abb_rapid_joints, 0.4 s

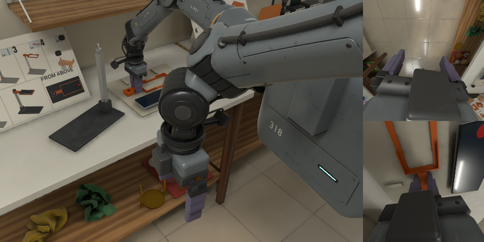R joints -1 100 -74 61 -19 38 -111, 101 -834 24, 0 0 -100, -21 98 0, 22. L joints 144 -1 -114 116 -42 38 -147, 315 -58 304, 0 0 -100, 0 -100 0, 94. Torso joints 512. Base. Camera 511 275 771, -39 -68 -62, -88 47 5
T_ROB_R: MoveAbsJ [-0.9,100.2,-74.3,60.8,-18.7,38.5,-111.3], vmax, fine, tool0;
T_ROB_R: g_MoveTo 21.7;
T_ROB_L: MoveAbsJ [144.1,-1.2,-113.7,116.5,-42.1,37.8,-147.2], vmax, fine, tool0;
T_ROB_L: g_MoveTo 94.0;
Set_torso [512.4];
Set_base [0.0,0.0,0.0];

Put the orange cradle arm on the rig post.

T_ROB_R: MoveAbsJ [-0.7,101.4,-74.7,61.7,-18.5,38.8,-111.0], vmax, fine, tool0;
T_ROB_R: g_MoveTo 0.3;
T_ROB_L: MoveAbsJ [144.1,-1.2,-113.7,116.4,-42.0,37.8,-147.2], vmax, fine, tool0;
Set_base [0.1,0.1,0.0];
